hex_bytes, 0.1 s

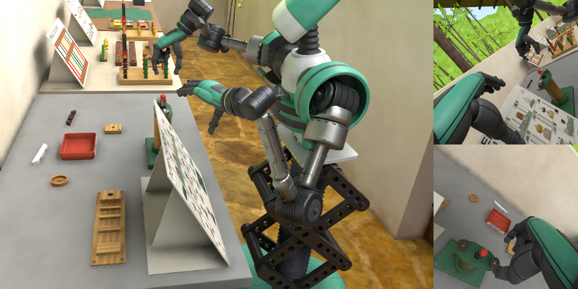R -133 416 1294, 0 100 -1, -98 0 -19, 29, tips 15 16 125, 15 78 126, 6 44 74, -10 40 66, -21 39 59. L -14 416 983, -40 80 45, 53 60 -60, 96, tips 15 12 123, 21 -106 124, 4 -106 125, -13 -107 122, -28 -104 102. Base. Camera 1536, 3 46 89, 100 -7 0

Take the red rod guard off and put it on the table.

800800800800800800B2F800800800800800800800800800800800800800800800800800800800800800000800800800800800800800800800800800800800800800806804800
